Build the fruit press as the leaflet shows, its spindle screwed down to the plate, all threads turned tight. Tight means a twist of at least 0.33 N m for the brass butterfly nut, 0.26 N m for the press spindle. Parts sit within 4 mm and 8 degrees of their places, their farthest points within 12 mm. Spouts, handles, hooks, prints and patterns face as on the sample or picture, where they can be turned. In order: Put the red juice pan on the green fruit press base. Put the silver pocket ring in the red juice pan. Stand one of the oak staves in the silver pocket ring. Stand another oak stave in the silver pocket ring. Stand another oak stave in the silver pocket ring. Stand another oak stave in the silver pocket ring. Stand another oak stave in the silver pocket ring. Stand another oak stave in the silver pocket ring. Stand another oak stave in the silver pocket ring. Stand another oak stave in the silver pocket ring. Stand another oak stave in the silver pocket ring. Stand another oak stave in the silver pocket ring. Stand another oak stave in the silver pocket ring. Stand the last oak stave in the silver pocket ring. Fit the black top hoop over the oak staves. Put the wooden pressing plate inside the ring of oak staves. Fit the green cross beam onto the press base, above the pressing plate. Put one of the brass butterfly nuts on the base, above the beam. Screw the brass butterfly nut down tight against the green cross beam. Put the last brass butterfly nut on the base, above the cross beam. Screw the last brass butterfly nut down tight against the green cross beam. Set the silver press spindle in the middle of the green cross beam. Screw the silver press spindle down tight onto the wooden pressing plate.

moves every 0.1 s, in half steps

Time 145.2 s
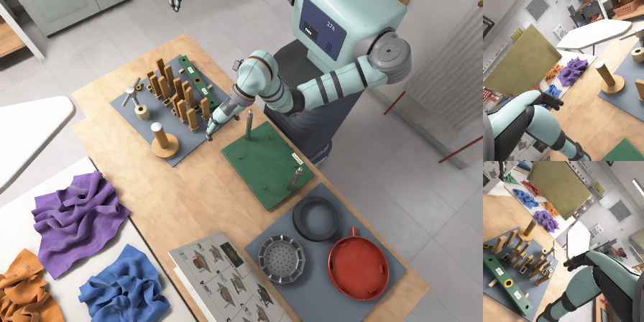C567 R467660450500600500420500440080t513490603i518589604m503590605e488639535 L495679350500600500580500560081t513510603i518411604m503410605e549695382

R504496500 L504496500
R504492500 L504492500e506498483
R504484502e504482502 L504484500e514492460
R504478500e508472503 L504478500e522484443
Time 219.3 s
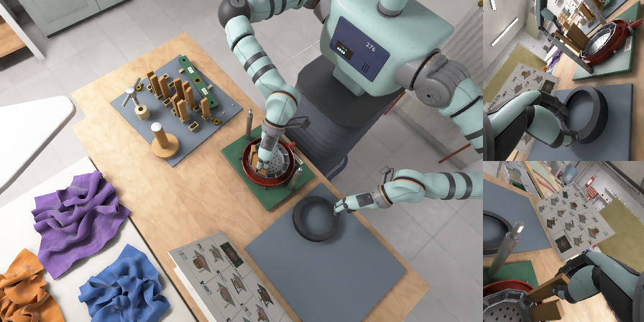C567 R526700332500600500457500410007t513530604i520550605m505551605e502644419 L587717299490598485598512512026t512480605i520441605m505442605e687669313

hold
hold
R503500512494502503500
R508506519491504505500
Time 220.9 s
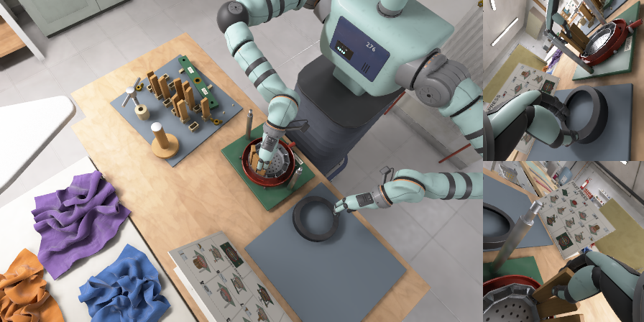C567 R527707334497600495455495411007t513530605i519549605m505550605e501649420 L587717299490598485598512512026t512480605i520441605m505442605e687669313

R489470491494500485500
R491482495495500489500
hold
R500496502
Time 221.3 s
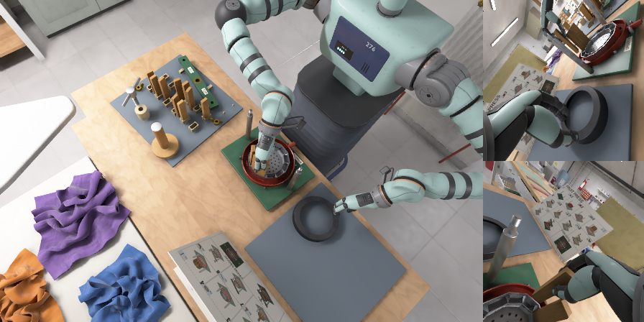C567 R525703332505600492454495411007t513530605i519549605m505550605e500648422 L587717299490598485598512512026t512480605i520441605m505442605e687669313

hold
hold
hold
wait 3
R503500512
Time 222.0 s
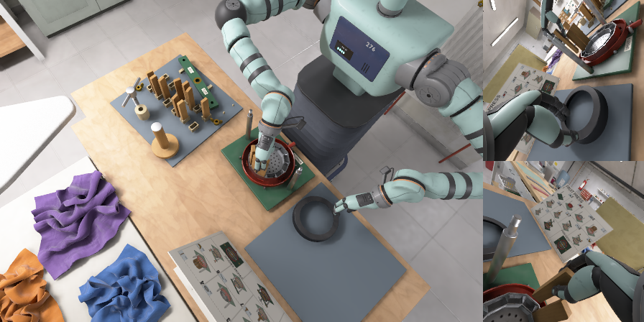C567 R525703332505600492455495411007t513530605i519549605m505550605e500648422 L587717299490598485598512512026t512480605i520441605m505442605e687669313

R508506519500502498500
R506516515
R503524508
R500526504e503512494
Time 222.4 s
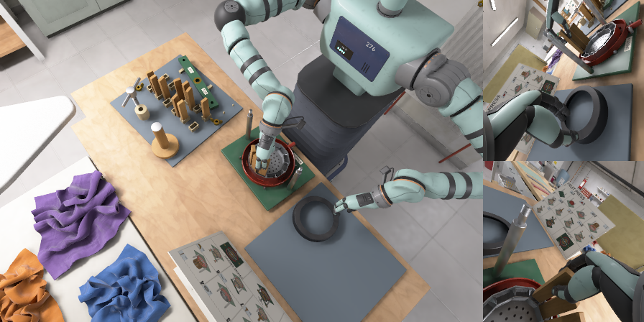C567 R526708334506600492454496411007t513530605i519549605m505550605e499651423 L587717299490598485598512512026t512480605i520441605m505442605e687669313

R500526502
R500526502t500510497i500494498m500495498
R500524504
R500512504
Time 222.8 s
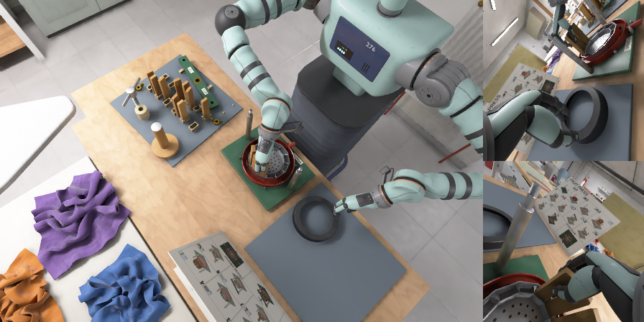C567 R526714334506600492454496411007t512530605i520549605m506550605e499654423 L587717299490598485598512512026t512480605i520441605m505442605e687669313

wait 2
Rt500505499i499497499m500498499
R500496502t500501500i499500500m500499500
Rt500499500i500501500m500501500
R500490504t500499500i500502500m500502500
R500470504t500498500i500502500m500503500
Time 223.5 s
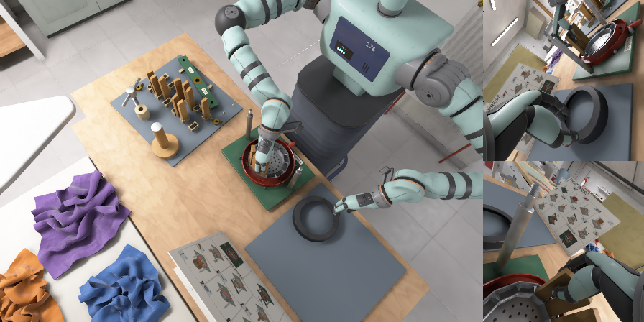C567 R526713334506600492454496411011t512528605i520550605m506552605e499654423 L587717299490598485598512512026t512480605i520441605m505442605e687669313

R500448502t500497500i500503500m500503500
R502432502t500492500i500508500m500508500
R500426504t501490500i500510500m500509500
R493436513502494500500m500507500
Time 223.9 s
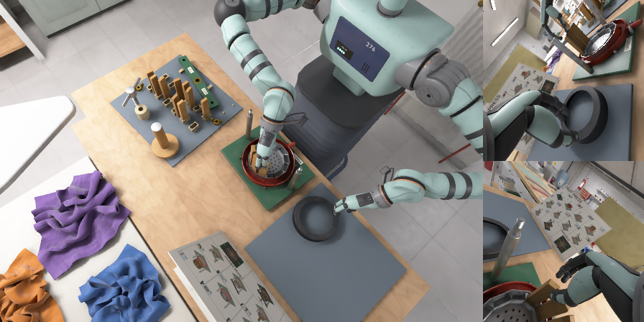C567 R526700334506600492454496411024t512521605i520557605m506559605e499646424 L587717299490598485598512512026t512480605i520441605m505442605e687669313

R484450522502488500500
R470462538500480502500
R456470553502470502500m499500500
R442476571502458502500
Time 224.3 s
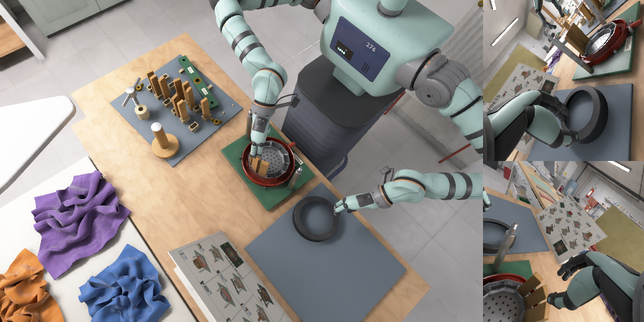C567 R520691342506600494468496405032t513517605i520562605m506562605e495642435 L587717299490598485598512512026t512480605i520441605m505442605e687669313

R433482582502450502500
R428486589502448502500
R426488591502446504500
R426492591502446504500
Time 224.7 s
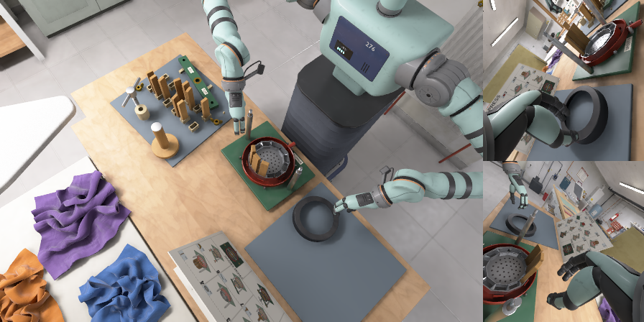C567 R505688360504600498507497400032t513517605i520562605m505562605e489644457 L587717299490598485598512512026t512480605i520441605m505442605e688669313

R426494591502446504500
R424496591502446504500
R426498589502446504500
R433504582502450502500
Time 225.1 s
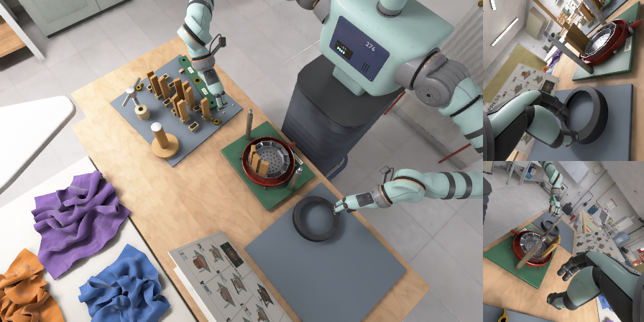C567 R490688378502600500541499409032t513517605i520562605m505562605e489649471 L587717299490598485598512512026t512480605i520441605m505442605e688669313

R442510573500456502500
R458520555500466502500
R472530537502478502500
R484542522502488502500
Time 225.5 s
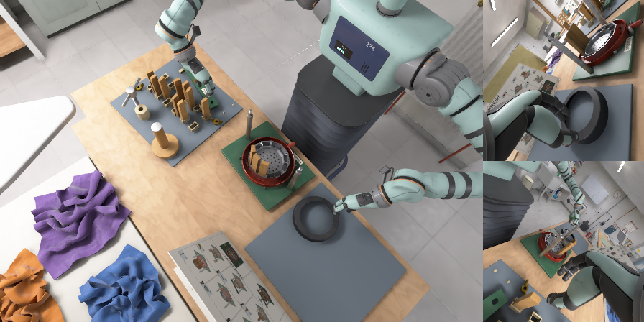C567 R479691391501600499566499425032t513517605i520562605m505562605e490653474 L587717299490598485598512512026t512480605i520441605m505442605e687669313

R493552511
R498552504
R502544502
R502526502
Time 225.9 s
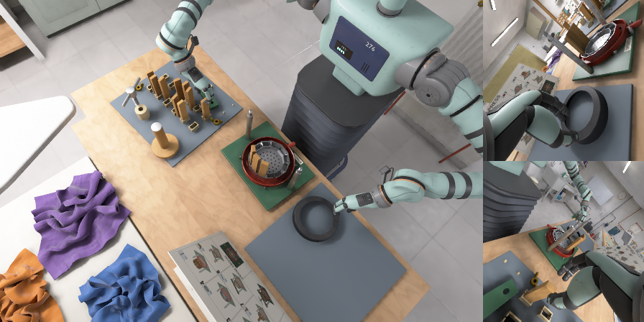C567 R477703393500600500569500427032t513517605i520562605m505562605e490658474 L587717299490598485598512512026t512480605i520441605m505442605e687669313

hold
hold
hold
hold
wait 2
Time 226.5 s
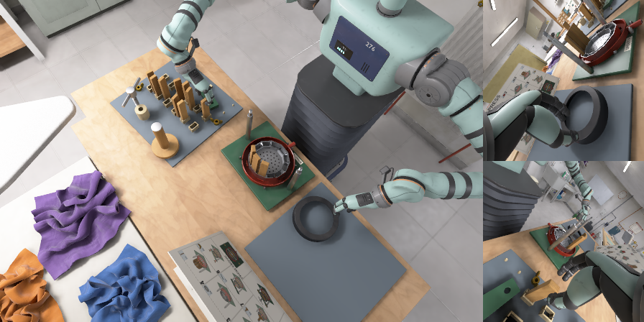C567 R477705393500600500569500427032t513517605i520562605m505562605e490659474 L587717299490598485598512512026t512480605i520441605m505442605e687669313

R502514502500498500500t500507500i500495500m500495500
R502530500e499510492
R502534498t500507500i500494500m500495500
R502528500500498500500t500506500i500494500m500495500
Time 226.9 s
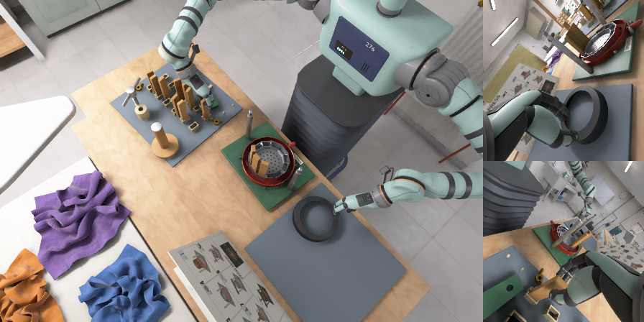C567 R477711393500600500570500428020t513523605i520556606m505557605e490661473 L587717299490598485598512512026t512480605i520441605m505442605e687669313

R500516502t500506500i500494500m500495500
R500504502t500506500i500494500m500495500
Rt500506500i500494500m500495500
Rt500506500i500494500m500495500
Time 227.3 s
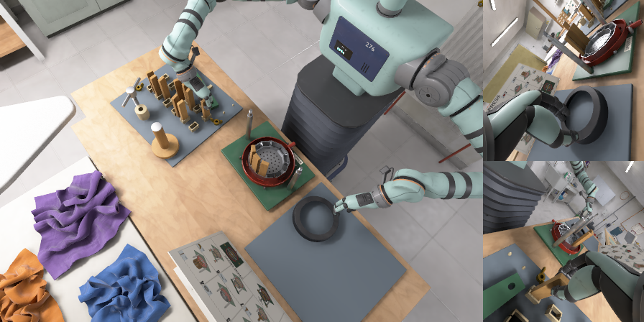C567 R477713393500600500570500429010t513529605i520551606m505552606e490662472 L587717299490598485598512512026t512480605i520441605m505442605e687669313

Rt500501499i500499499
Rt500507498i499497499m500498499
Rt501512496i499496498m500497498
Rt501515495i499494498m500496497
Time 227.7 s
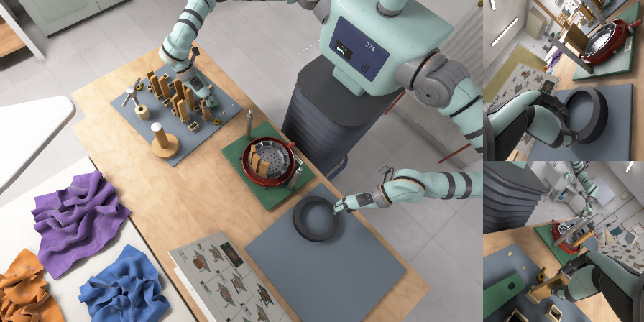C567 R477713393500600500570500429008t513530605i520550606m505551606e490662472 L587717299490598485598512512026t512480605i520441605m505442605e687669313

Rt501513495
Ri499493498
Rm500494498
Rt501512496
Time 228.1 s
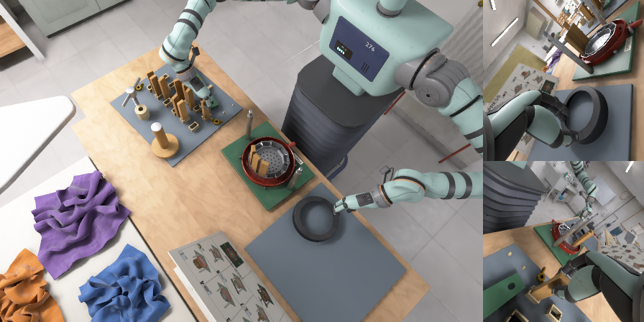C567 R477713393500600500570500429007t513530605i520549606m506551605e490662472 L587717299490598485598512512026t512480605i520441605m505442605e687669313

R502492502
R502482502
R500470502
R500460502
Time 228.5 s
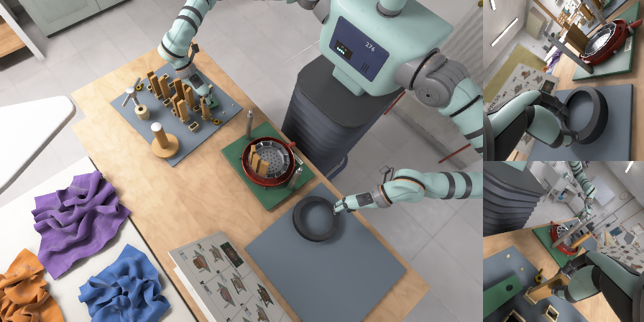C567 R477708393500600500570500429007t513530605i520549606m506551605e490661472 L587717299490598485598512512026t512480605i520441605m505442605e687669313

R506448495500502500500
R512438483500506500500
R524442461500510500500
R537456435500516500500
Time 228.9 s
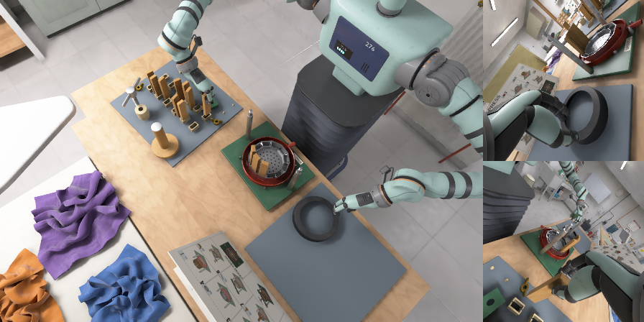C567 R480697386500600501565501424007t513530605i521549606m506551605e489655470 L587717300490598484598512512026t512480605i520441605m505442605e687669313

R545472418500520500500
R550480412498522500500
R552486409498522500500t502512496e501488437
R552490411498520500500
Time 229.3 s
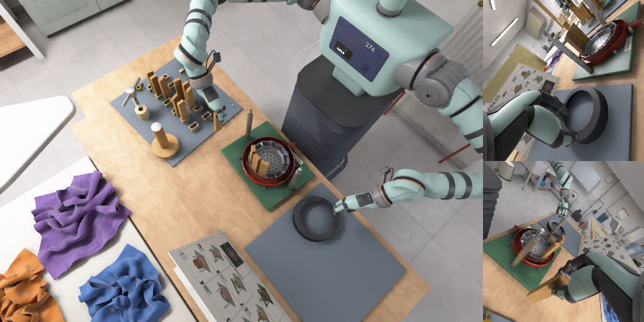C567 R491693366500600501552501415007t513530605i521549606m506551605e489653458 L587717299490598485599512512026t512480605i520441605m505442605e687669313

R552490411498520500500
R550490410498522500500
R552492409498522500500
R554492411498520500500
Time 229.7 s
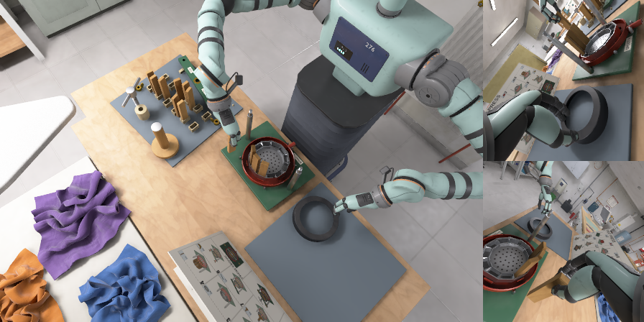C567 R502692346500600501538501408007t513530605i521549606m506550605e492651441 L587717299490598485599512512026t512480605i520441605m505442605e687669313

R554492413498520500500
R559494415498520500500e537482419
R566494422498518500500
R575494431498518502500
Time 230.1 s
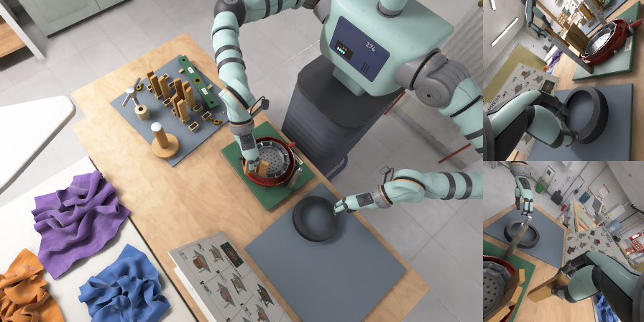C567 R516691327501600501525501403007t513530605i521549606m506550605e499647424 L587717299490598485598512512026t512480605i520441605m505442605e688669313

R581498452498518502500
R580502479498516500500
R568510512498514500500
R549520545498514500500
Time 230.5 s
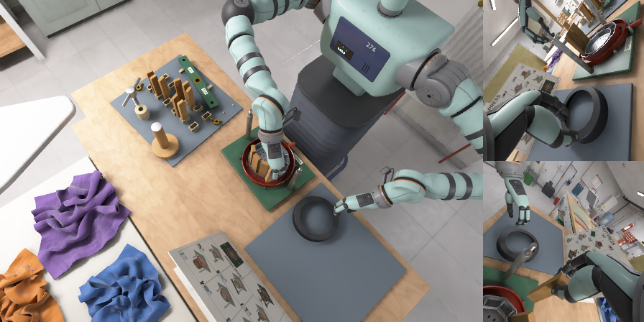C567 R531692323500600500514500401007t513530605i521549606m506550605e505642416 L587717299490598485598512512026t512480605i520441605m505442605e687669313

R528528549500512498500
R512534533500506498500e493502509
R502528516500502500500e496504504
R501512506t503512496e500508498
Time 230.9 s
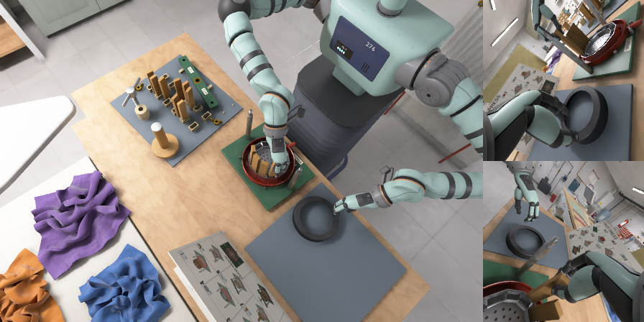C567 R534700330500600500508500400007t513530605i521549606m506550605e502641420 L587717299490598485598512512026t512480605i520441605m505442605e687669313

hold
hold
hold
hold
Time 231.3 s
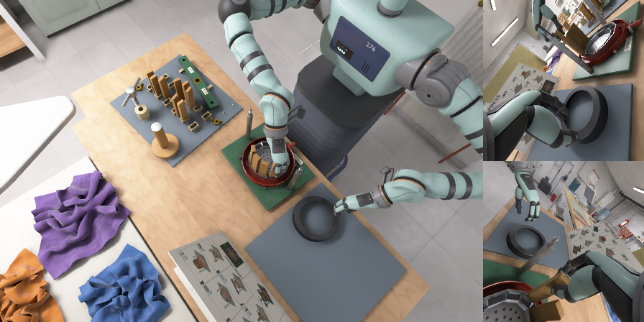C567 R535700330500600500509500400007t514530605i521549606m506550605e502642420 L587717299490598485598512512026t512480605i520441605m505442605e687669313

hold
hold
R495500511496502498500
R492506519492504497500
R496514517
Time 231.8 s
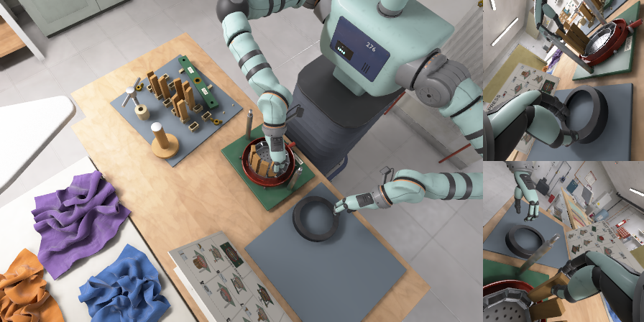C567 R534701331501600497507497400007t514530605i521549606m506550605e500643422 L587717299490598485598512512026t512480605i520441605m505442605e687669313

R499522510498502498500
R500524504
R502526502
R502524502
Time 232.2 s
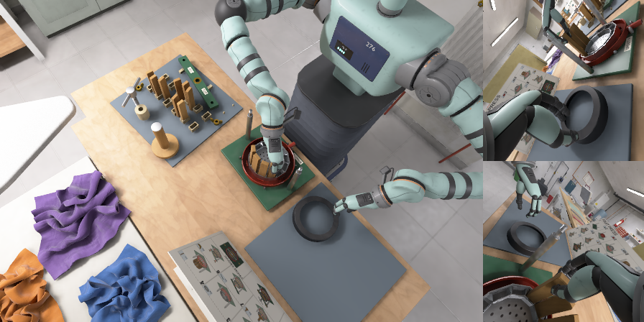C567 R534706332502600496506496400007t514530605i521549606m506550605e500647423 L587717299490598485598512512026t512480605i520441605m505442605e687669313

R500520504
R498512504
hold
hold
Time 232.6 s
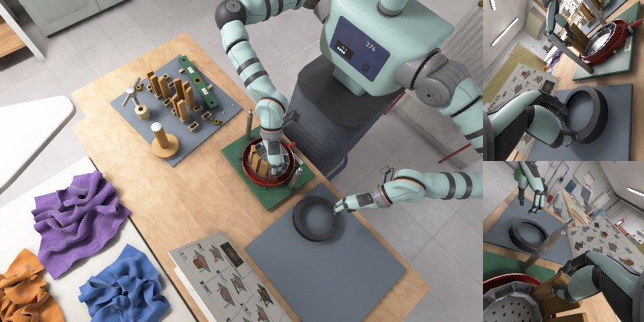C567 R534710332502600496506496400007t514530605i521549606m506550605e500649422 L587717299490598485598512512026t512480605i520441605m505442605e687669313

hold
R500498502t501509497i499495498m499496498
R500496502t500503499i500498499m500499499
Rt500499500i500501500m500501500
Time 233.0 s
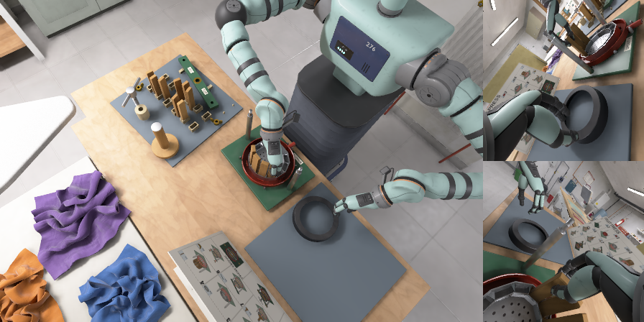C567 R534709332502600496506496400008t514529605i521550606m505550605e500649422 L587717299490598485598512512026t512480605i520441605m505442605e687669313

R500490504t500499500i500501500m500502500
R500468504t500498500i500502500m500502500
R500446502t500498500i500503500m500502500
R500432504t500495500i500506500m500505500
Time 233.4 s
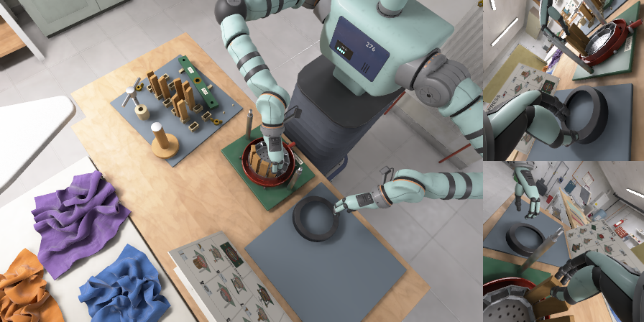C567 R533702332502600496506496400013t514527605i521553606m506553605e500645423 L587717299490598485598512512026t512480605i520441605m505442605e687669313

R501426506i499505500m500503500
R491436511500496500500t499497500i499503500
R476452519500494500500i499500500
R458464533500488500500
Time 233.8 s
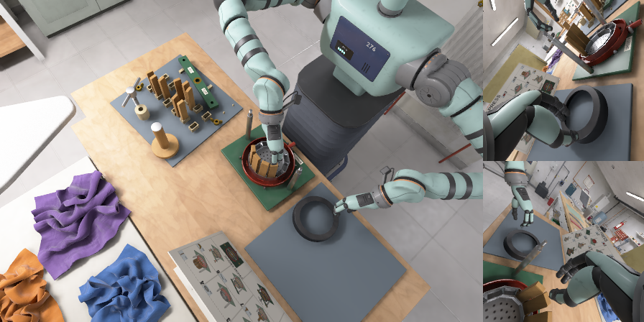C567 R530689335502600496510496401020t513523605i520556606m506556605e499638427 L587717299490598485598512512026t512480605i520441605m505442605e687669313

R441474547502484500500
R422482561502480500500
R411488571502476502500
R406492575502472502500
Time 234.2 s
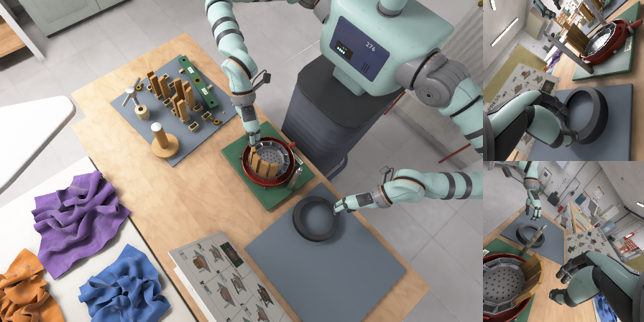C567 R512686348502600497526497404020t513523605i520556606m506556605e492641442 L587717299490598485598512512026t512480605i520441605m505442605e687669313

R404494575502472500500
R404496575502474500500
R406498573502474502500e493516547
R406498573502472502500
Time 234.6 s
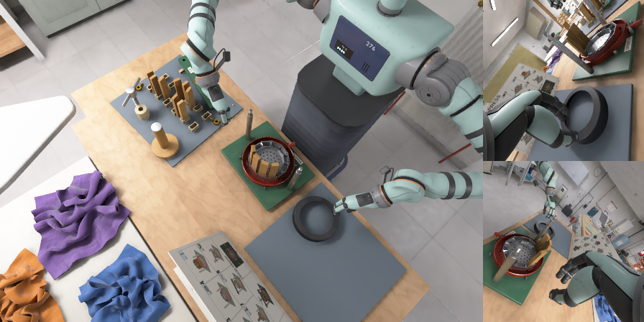C567 R494686363502600498543498410020t513523605i520556606m506556605e489646456 L587717299490598485598512512026t512480605i520441605m505442605e688669313

R404498575502472502500
R404502575502474502500
R404502573502474502500
R411508569502476502500
